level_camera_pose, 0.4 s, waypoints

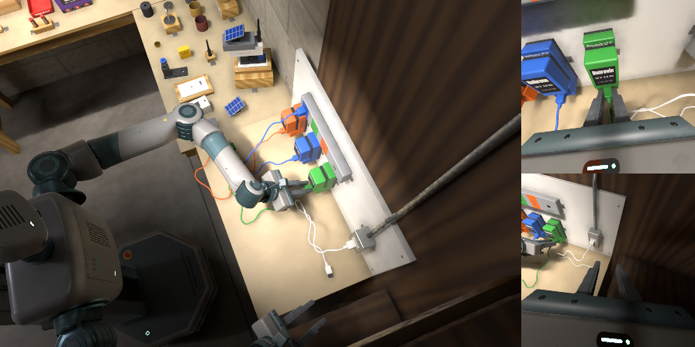R 100 961 -5, 64 64 43, 55 0 -83, 39. L 117 1192 402, 71 64 28, 37 0 -93, 19. Base. Camera 1278, -3 93 36, 100 3 0
R525740249564564543555500417039 L529798351571564528537500407019 B500500500

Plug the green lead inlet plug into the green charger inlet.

R525740249564564542554500416039 L532798352572563528536500407000
